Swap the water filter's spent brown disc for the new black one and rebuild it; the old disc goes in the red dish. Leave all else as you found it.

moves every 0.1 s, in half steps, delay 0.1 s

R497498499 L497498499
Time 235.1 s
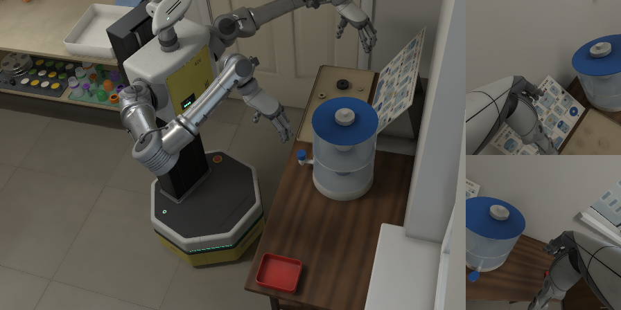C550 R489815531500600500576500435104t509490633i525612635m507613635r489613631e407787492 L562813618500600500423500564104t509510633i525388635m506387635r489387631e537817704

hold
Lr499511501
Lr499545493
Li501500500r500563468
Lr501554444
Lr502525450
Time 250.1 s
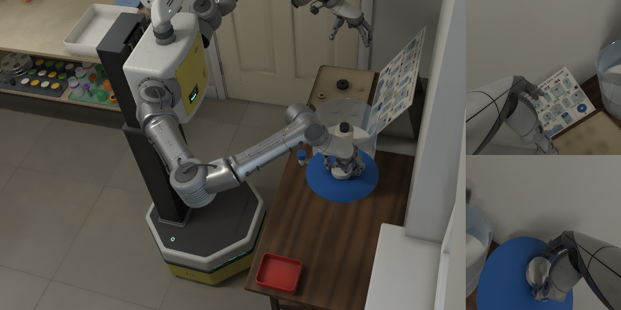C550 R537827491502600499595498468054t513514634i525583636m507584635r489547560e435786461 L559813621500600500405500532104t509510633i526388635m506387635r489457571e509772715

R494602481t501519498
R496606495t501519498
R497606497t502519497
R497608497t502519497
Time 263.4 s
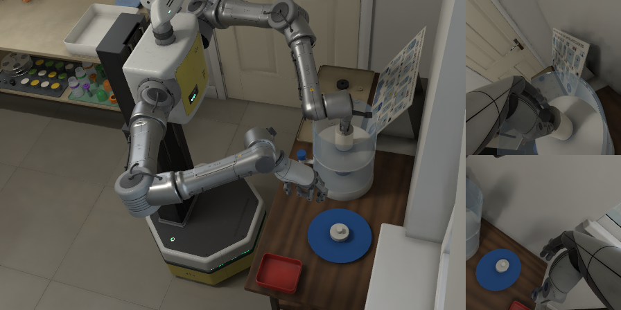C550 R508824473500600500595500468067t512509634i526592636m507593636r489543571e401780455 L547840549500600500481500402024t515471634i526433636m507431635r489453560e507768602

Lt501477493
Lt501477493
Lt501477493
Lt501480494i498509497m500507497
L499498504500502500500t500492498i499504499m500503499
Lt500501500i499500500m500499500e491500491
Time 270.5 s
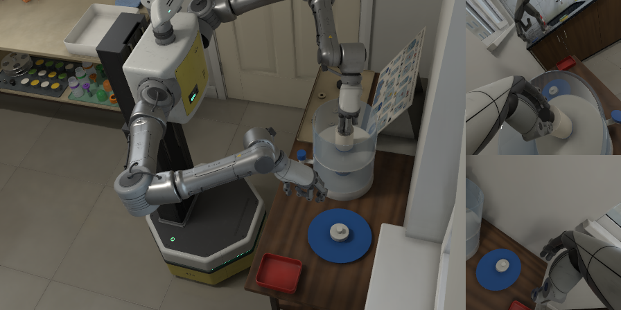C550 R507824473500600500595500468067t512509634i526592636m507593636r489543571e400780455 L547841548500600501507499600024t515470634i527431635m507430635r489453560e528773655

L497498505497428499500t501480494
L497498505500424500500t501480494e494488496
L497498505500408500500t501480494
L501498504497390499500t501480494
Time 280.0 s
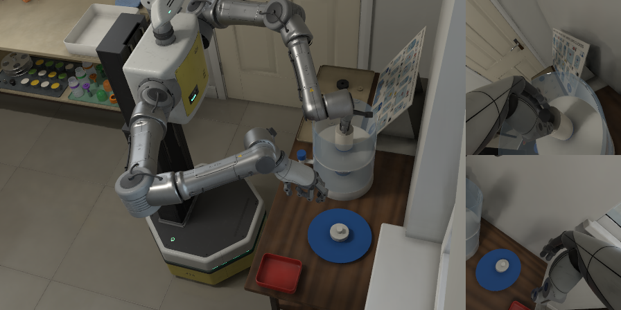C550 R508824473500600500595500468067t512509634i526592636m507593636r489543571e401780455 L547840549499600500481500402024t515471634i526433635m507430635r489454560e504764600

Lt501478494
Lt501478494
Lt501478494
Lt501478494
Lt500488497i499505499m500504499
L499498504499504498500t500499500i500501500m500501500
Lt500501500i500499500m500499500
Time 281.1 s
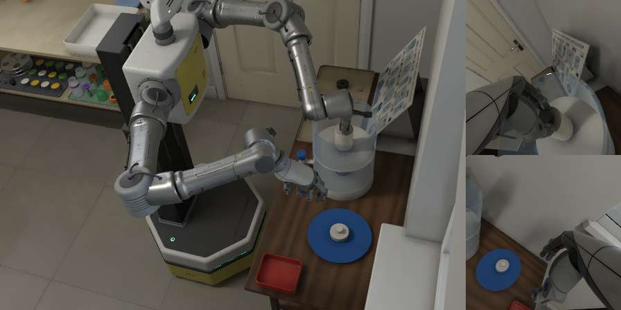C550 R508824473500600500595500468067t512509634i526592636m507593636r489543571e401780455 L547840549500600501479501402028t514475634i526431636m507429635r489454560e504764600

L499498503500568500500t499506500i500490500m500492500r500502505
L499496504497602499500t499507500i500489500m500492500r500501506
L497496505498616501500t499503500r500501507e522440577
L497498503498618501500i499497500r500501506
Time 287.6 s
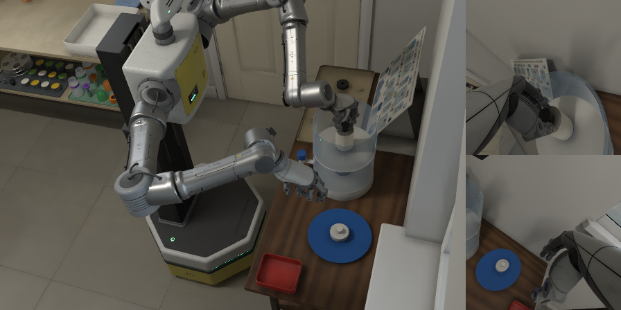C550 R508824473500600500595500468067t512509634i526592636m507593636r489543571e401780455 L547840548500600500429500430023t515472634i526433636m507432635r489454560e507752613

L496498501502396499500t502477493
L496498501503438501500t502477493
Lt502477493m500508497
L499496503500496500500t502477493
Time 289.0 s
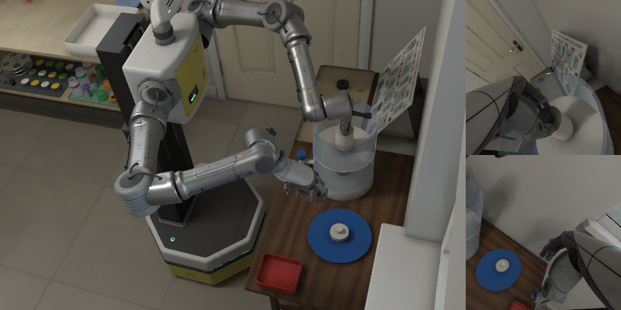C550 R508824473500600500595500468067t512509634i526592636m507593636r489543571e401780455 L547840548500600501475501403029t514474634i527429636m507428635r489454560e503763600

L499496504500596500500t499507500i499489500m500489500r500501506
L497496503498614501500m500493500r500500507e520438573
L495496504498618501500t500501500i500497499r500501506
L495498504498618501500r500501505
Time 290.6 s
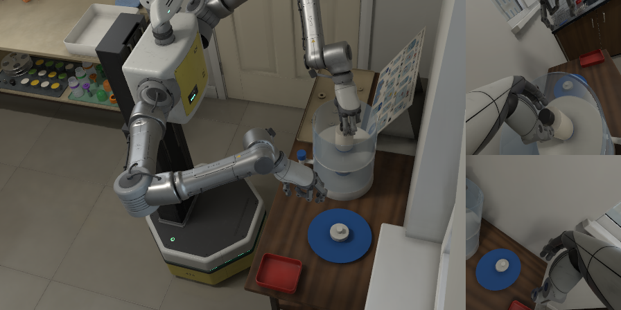C550 R507824473500600500595500468067t512509634i526592636m507593636r489543571e400780455 L546840548501600500487500599044t514479634i526419635m507419635r489457571e522755652

L500498506501574502500e556660523
L500498506500592500500
L497498505500606500500
L497498503501614502500
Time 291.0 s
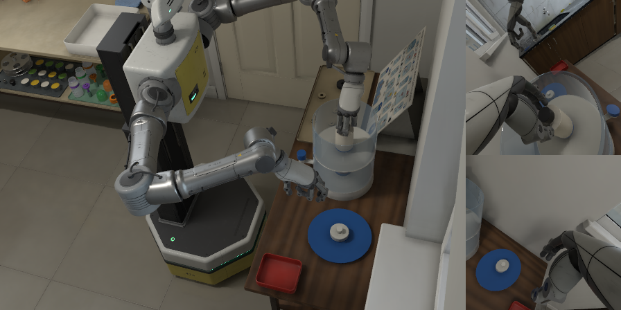C550 R508824473500600500595500468067t512509634i526592636m507593636r489543571e400780455 L547840549501600499538500593044t514479634i526419635m507419635r489457571e529777655

L496500501503618501500e483552360
L497500503503614501500
L495498504503580501500
L494500506504536501500
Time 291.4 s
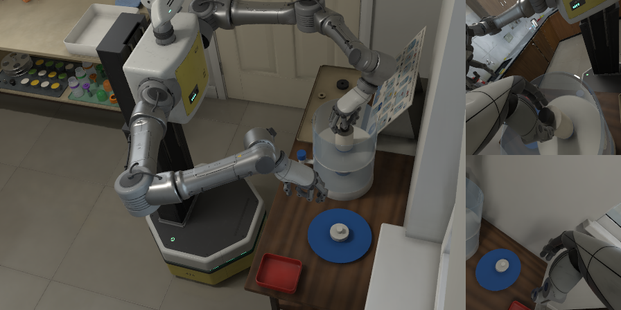C550 R508825472500600500595500468067t512509634i526592636m507593636r489543571e400780455 L547839548499600498594502534044t514479634i526419635m507419635r489457571e526789628

hold
hold
hold
hold
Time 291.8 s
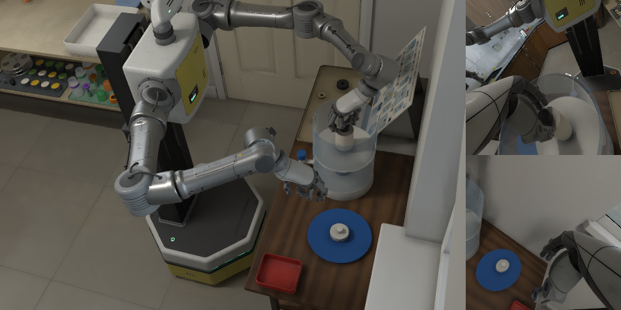C550 R508824473500600500595500468067t512509634i526592636m507593636r489543571e400780455 L546840549499600499595501530044t514479634i526419635m507419635r489457571e525789626

L499498498t501497500i500502500m500503500
L499498498t501495500i500504500m500505500
L500498500t501495500m500505500
Lt501495500i500504500m500505500
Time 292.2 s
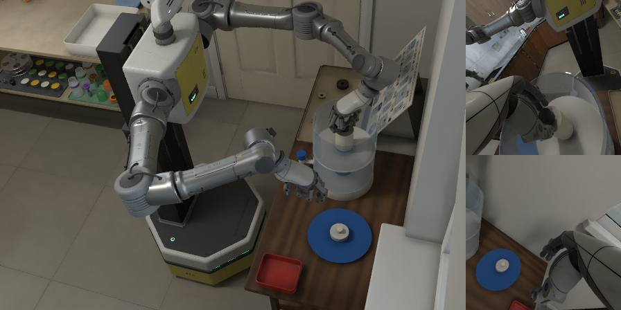C550 R508824473500600500595500468067t512509634i526592636m507593636r489543571e400780455 L547840548499600500595501531037t514476634i526422635m507423635r489457571e524789624

L497498503t501496500i500504500m500505500
Lt501496500i500504500m500505500
Lt501496500i500504500m500505500
Lt500501500i500504500m500505500
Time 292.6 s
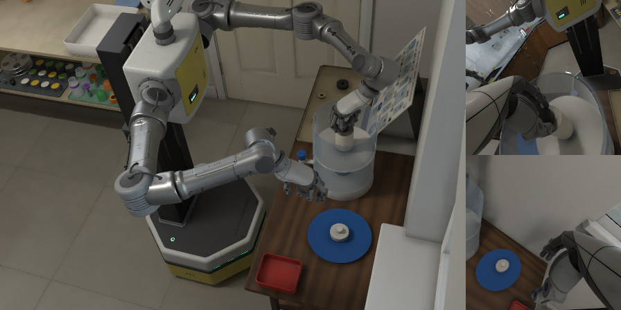C550 R508824473500600500595500468067t512509634i526592636m507593636r489543571e400780455 L547840548500600500595500531028t515472634i526427635m507428635r489457571e524789624

Lt500501500i500504501m500500499
Lt500498499i500499500m500501499
Lt501492499i499500500m500503499r500500499
L499498503500498500500t501487498i499503499m500506499r500500497
L499498503500496500500t501489498i499504499
L497498503500488500500t501490498i500505499m500506498r500500497
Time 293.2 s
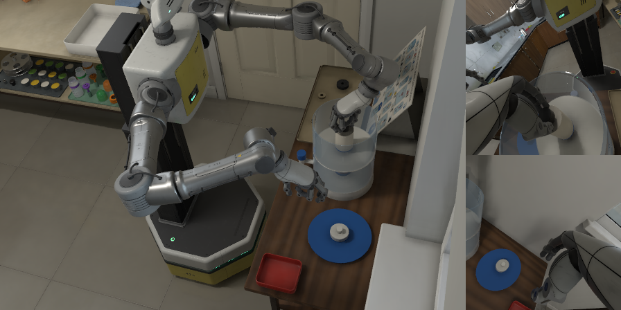C550 R508824473500600500595500468067t512509634i526592636m507593636r489543571e400780455 L547840548500600500595500531026t515471634i525428636m507429636r489457570e524789624

L497498503499450498500t501491498r500500497e521496563
L499498503499410498500t501490498r500500497e530482610
L499496504497388499500t501489497r500499497
L499496503496384501500t501488497i499505499m499506498r500499497e511450614
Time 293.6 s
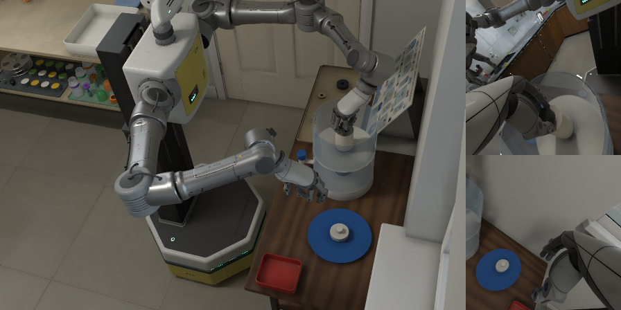C550 R508824473500600500595500468067t512509634i526592636m507593636r489543571e400780455 L547840548501600501573499568025t515471635i526429636m507430635r489457566e529785643

L498496501496390499500t501487496i498506498m499507497r500499497
L498494501497398499500t501486496r500499497
L497494499497410499500t501486496m500506498e473396520
L498494501496420499500t501485497r500499498
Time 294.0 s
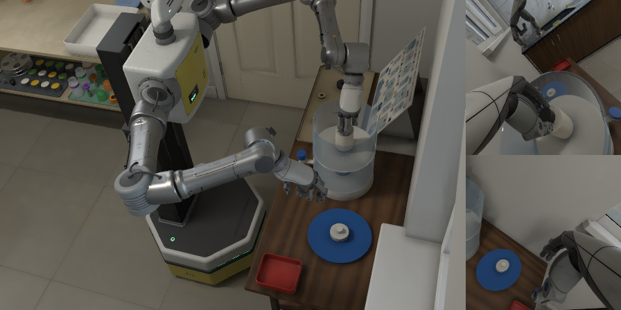C550 R508824473500600500595500468067t512509634i526592636m507593636r489543571e400780455 L547840548500600502514498599025t515471634i526430635m506431635r489456562e528773654

L499494503496424499500t501485497i500504499r500499499
L497496503498420501500t501485496r500498499e494486496
L498496501499408498500t501485496
L502496499499394498500t501485496i499504499
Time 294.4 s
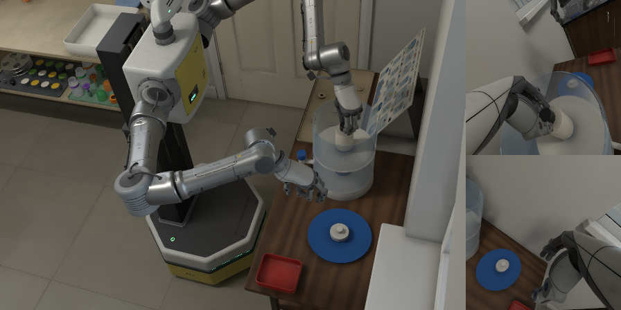C550 R508824473500600500595500468067t512509634i526592636m507593636r489543571e400780455 L547840548499600501459499591025t515471635i526430635m507431635r489454561e523758654

L501494497499386496500t501485496
L499494498499382498500t501485496
L499494498501380497500t501485496e474490391
L500496500501382497500t501485496
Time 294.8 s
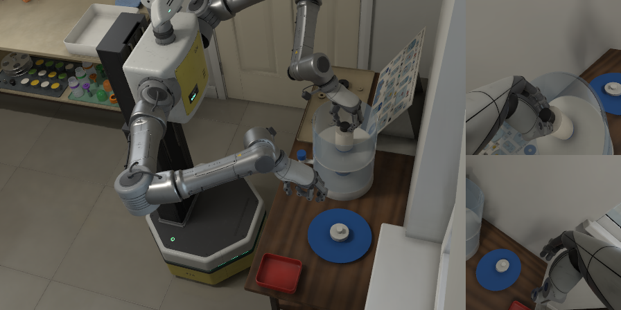C550 R508824473500600500595500468067t512509634i526592636m507593636r489543571e400780455 L547839548499600499403499526024t515471634i526430635m507431635r489453560e521759638

L500496500503382497500t501485496e462504380
L500498500504382499500t501485496e455512378
L500498500504382501500t501485496e452522381
L500498500503382501500t501485496
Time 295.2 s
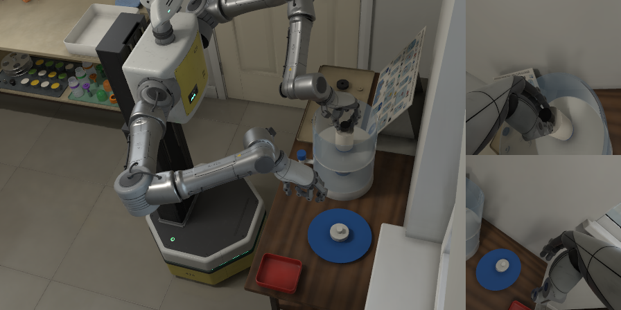C550 R508824473500600500595500468067t512509634i526592636m507593636r489543571e401780455 L547839548500600499411500455024t515471634i525430635m507431635r489453560e515759621

L501498502503382501500t501485496e456552394
L499500503503396501500t501486497e448544401
L496496501503438501500t501486497i499505499
L498492501502478499500t500486497m500507498
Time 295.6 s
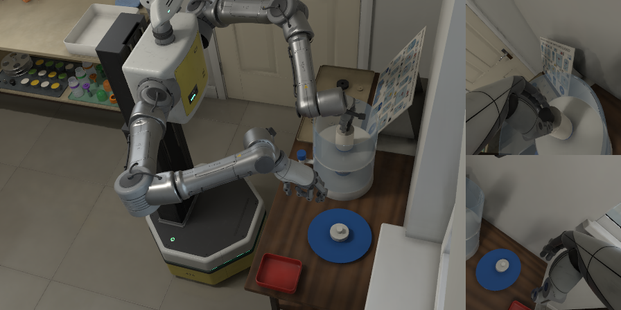C550 R508824473500600500595500468067t512509634i526592636m507593636r489543571e401780455 L547839548500600500471500404024t515470634i526429635m507430635r489453560e506765602

Lt500488497
Lt500489497
L493500504501500502500t500492498i499505499m500506498
Lt500491498
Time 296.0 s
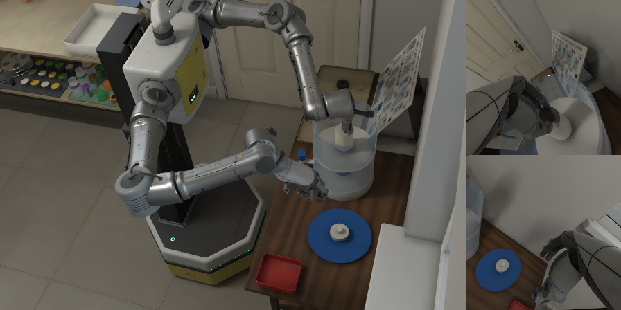C550 R508824473500600500595500468067t512509634i526592636m507593636r489543571e401780455 L548838548500600500480500402024t515470634i526429635m507430636r489453560e504766599

Lt500491498m500505498
Lt500490498i500504499
Lt500490498
Lt500490498
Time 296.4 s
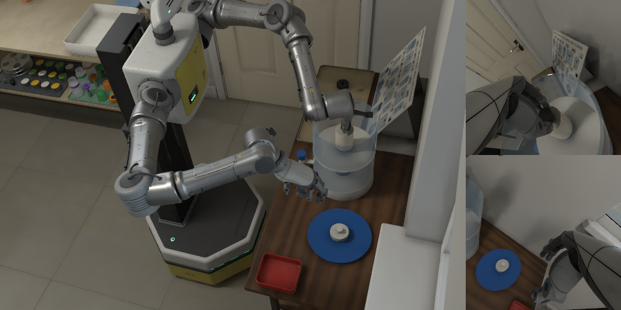C550 R508824473500600500595500468067t512509634i526592636m507593636r489543571e401780455 L547838548500600501480501402025t515470634i526429636m507430636r489453560e504766599

L497498505t500490498
Lt500490498
L497496505t500490498
Lt500490498
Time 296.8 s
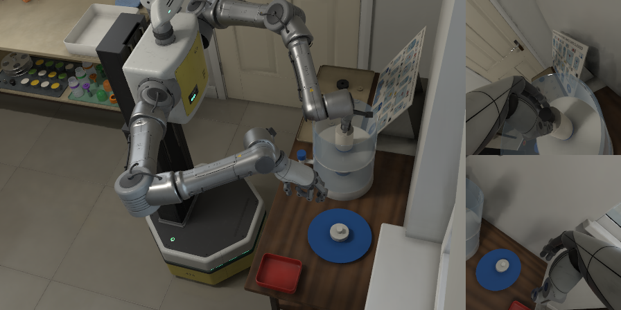C550 R508824473500600500595500468067t512509634i526592636m507593636r489543571e401780455 L547838548500600501480501402025t515470634i526429635m507430636r489453560e504766599

L497498505t500490498
L497498505t499490497
L497484505t499490497
L496462508t499490497e487482494
L491442522t499491498e481450506
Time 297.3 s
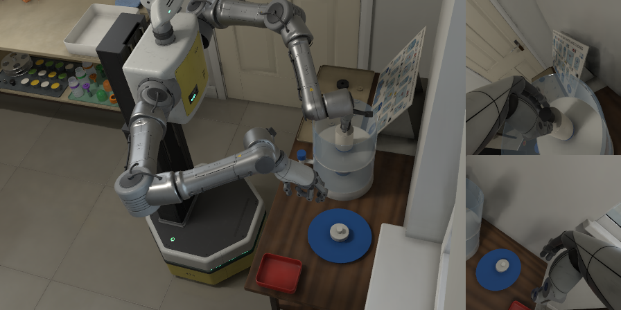C550 R508824473500600500595500468067t512509634i526592636m507593636r489543571e401780455 L547838548500600501480501402025t515470634i526429635m507430636r489453560e504765600

L485432543t499491498e485428530
L482444553500510500500t499490498i499505499m500506498e491426543
L484468552500524500500t500488497e489432544
L481488557501534502500t500487496i499506498m500507497e492436551
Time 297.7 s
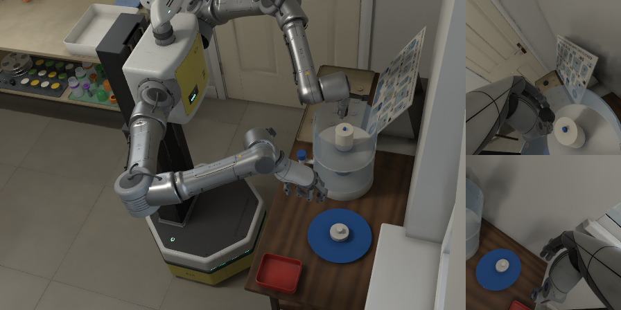C550 R508824473500600500595500468067t512509634i526592636m507593636r489543571e401780455 L545826554500600500478500402025t515470634i526429635m507430636r489453560e502751606

L477496569501536502500t500486496e498438568
L471498583500538500500t500487497
L468498593500538500500t500487497
L467504596500538500500t500487497
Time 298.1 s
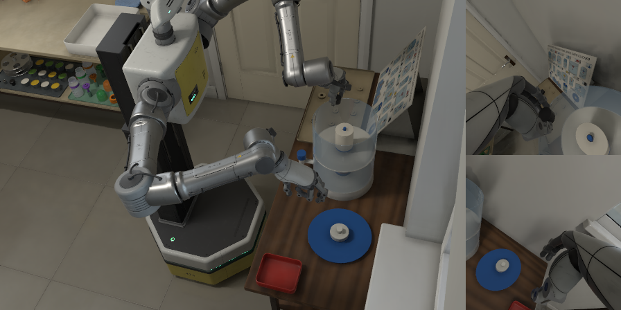C550 R508825473500600500595500468067t512509634i526592636m507593636r489543571e401780455 L541825568500600500454500411024t515470634i526429635m507430635r489453560e501736621

L468514595501538502500t500487497
L472530581501538502500t500487497e520492584
L478542566501538502500t500487497e525508570
L483554550501536502500t500486497
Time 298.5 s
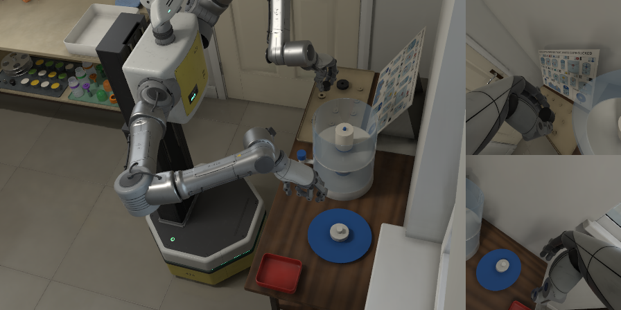C550 R508824473500600500595500468067t512509634i526592636m507593636r489543571e401780455 L535828586500600500431500428024t515470634i526430635m507431635r489453560e502729641

L487562538500536500500t500486497
L490570527500538500500t500486497
L491580522498538501500t500487497
L492590520498538501500t500487497e559578531
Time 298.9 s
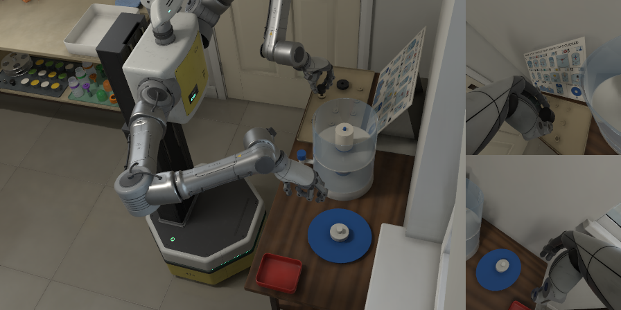C550 R508824473500600500595500468067t512509634i526592636m507593636r489543571e401780455 L532841594500600501414500449024t515470634i526429635m507431635r489453560e508733649

L492594522498538501500t500487496e573612549
L494596521498538501500t500486496e573628560
L496596520498536501500t500486496e563636563
L495582516498536501500t500487497e544614557
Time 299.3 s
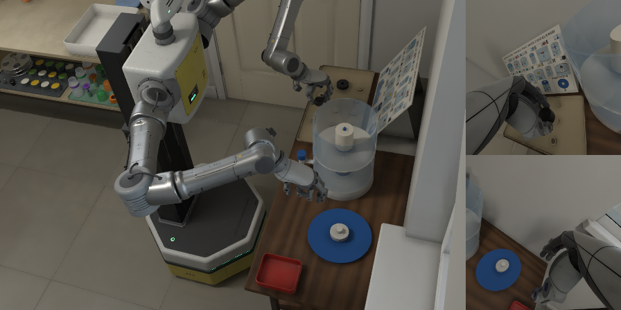C550 R508824473500600500595500468067t512509634i526592636m507593636r489543571e401780455 L531860597499600501403500474024t515470634i526429635m507430635r489453560e521753658

L496560512497538499500t500487497
L497552509497538499500t500487497e516570549
L497556511497536499500t500487497e514578554
L500576513497532499500t500487497e514584542
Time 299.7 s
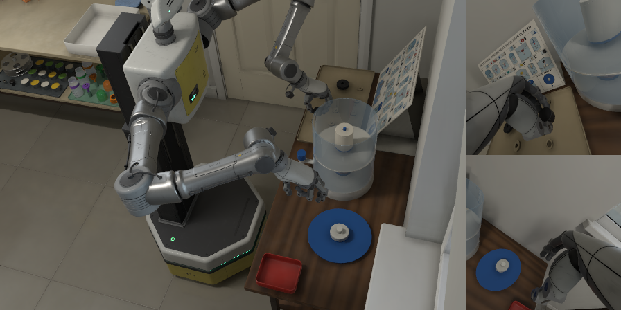C550 R507824473500600500595500468067t512509634i526592636m507593636r489543571e400780455 L529875600499600501400499504024t515470634i526429635m507430635r489453560e528775671

L500596513498530501500t500487497e511596534
L499602511498526501500t500487497e506608532
L499592509497522499500t500486497m500506498
L500570506497518499500t500486497
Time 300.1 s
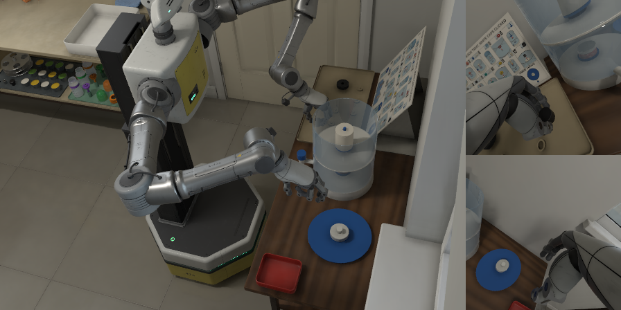C550 R508824473500600500595500468067t512509634i526592636m507593636r489543571e400780455 L529894602499600501403499524024t515470634i526429635m507430635r489453560e530794676

L501550504497512499500t500487497
L501528504499506498500t500487496
L501512504500502500500t499490497i499504499m499505498
Lt499491497
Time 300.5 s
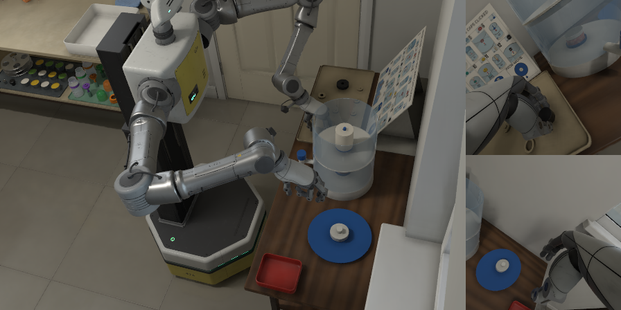C550 R508824473500600500595500468067t512509634i526592636m507593636r489543571e400780455 L529903602500600500405499532024t515470634i526429635m507430635r489453560e529800677

Lt499491498
Lt499490498m500505499
Lt499490498
Lt499490498
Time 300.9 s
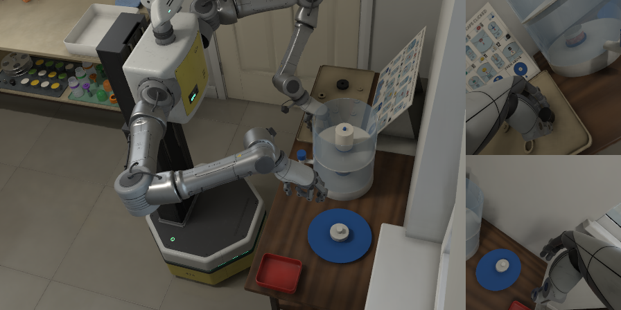C550 R508824473500600500595500468067t512509634i526592636m507593636r489543571e400780455 L529903602499600500405499532025t515471634i526429635m507430636r489453560e529800678

L500498500t499490498
Lt499490498
L500498500t499490498
Lt499490498m500505498
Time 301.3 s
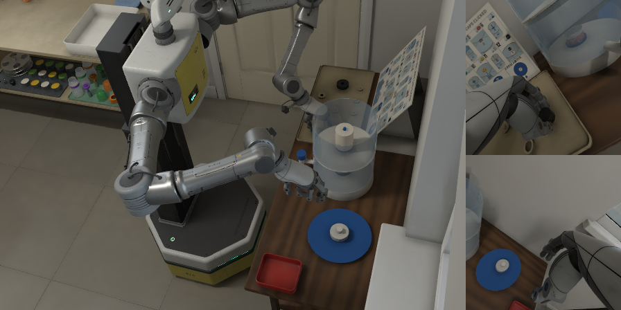C550 R508824473500600500595500468067t512509634i526592636m507593636r489543571e400780455 L530903602499600500405499532025t515471634i526429635m507430636r489453560e530800677

Lt499490497
R501498510t500501500m500499500 Lt499494499i499502500m500503499
R512498530t500506500i500498500m499497500 Lt500498500i500501500m500501500
R524498553t500501500i500501500m499500500 Lt500501500i500499500m500499500
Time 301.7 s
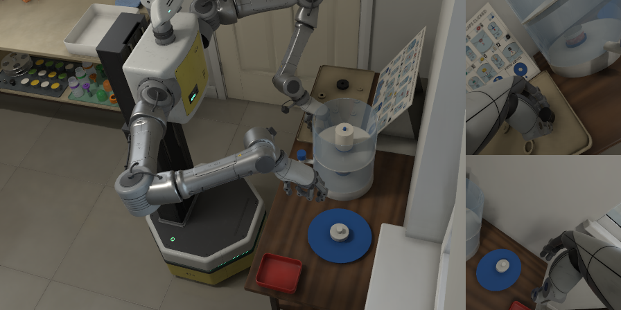C550 R509824475500600500595500468065t512510634i526592636m507592636r489543571e402780455 L530903602499600500405499532026t515471635i526429635m507430636r489453560e530800677

R535498575i500499500m500499500
R542498589 L499494503t500501500i500499500m500499500
R547498596 L499476503t500501500i500499500m500499500
R547498598499500498500 L501452502t499504500i500496500m500496500e500458506
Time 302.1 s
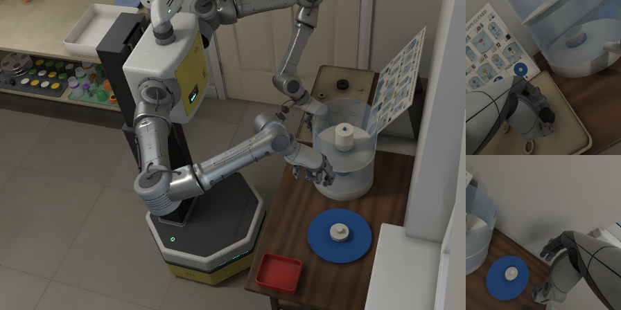C550 R516825489500600500595500468065t512511634i526591636m507591636r489543571e413782455 L530903602499600500405499532028t515473635i526428635m507429636r489453560e530800677

R546498599 L504426505t499506500i500493500m500491500r500502504e496434514
R545498597 L510410511t499506499i500492500m500491499r500503507e490422527
R545500597 L519400519i500495500r500503507e481414538
R547500596 L532396525r500501506e473408547
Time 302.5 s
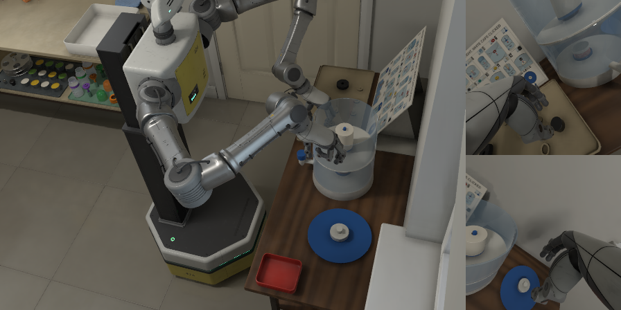C550 R526825508501600500595500468065t512510634i526591636m507591636r489543571e432784460 L531887603499600500405499532042t514478634i526420635m507420636r489456565e528789681

R547500596499500498500 L540396531500500500500r500500504e465408552
R544500595 L543398534e459414554
R545500597 L543400534m500501500r500500502e455420553
R544504593499500498500 L543398534e451426550
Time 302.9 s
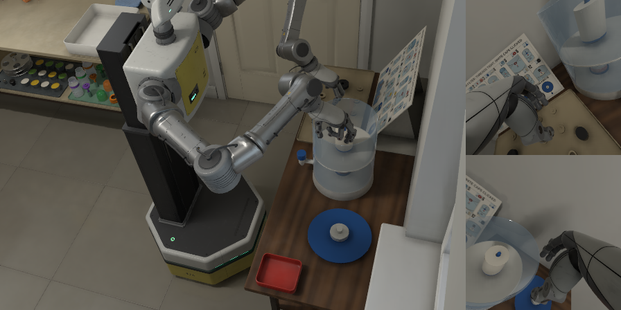C550 R536825528501600500595499468065t512510634i526591636m507591636r489543571e451784470 L540867609499600500405500532044t514479634i526419635m507419635r489456570e521770692

R538516582 L543400534e449432544
R532530570 L543398534e449438542
R524548553 L545398533
R517562539 L544400532e458468539
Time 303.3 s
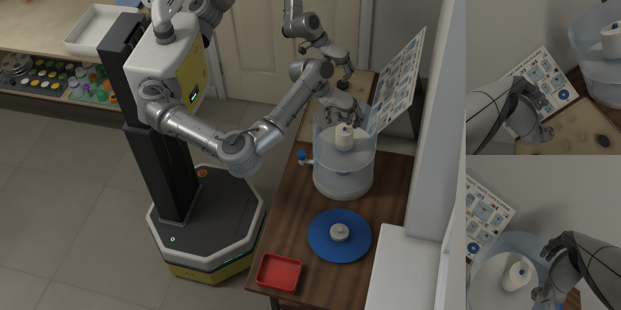C550 R545830544501600499595499468065t512510634i526591636m507591636r489543571e465785482 L549846616499600499405499532044t514480634i526419635m507420635r489456571e511756703

R510572522 L539408529
R504570511 L534420527
R499556503 L525436519
R497538499501500497500 L517454513501500497500
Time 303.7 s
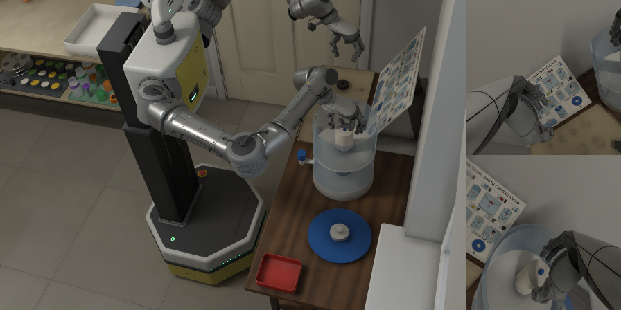C550 R547844549501600499595499468065t512510634i526591636m507591636r489543571e470792486 L558828622499600499405499532044t514480634i526419635m507420635r489456571e502750710

R497518499 L506476506
R496506499499500498500
L497498499
hold
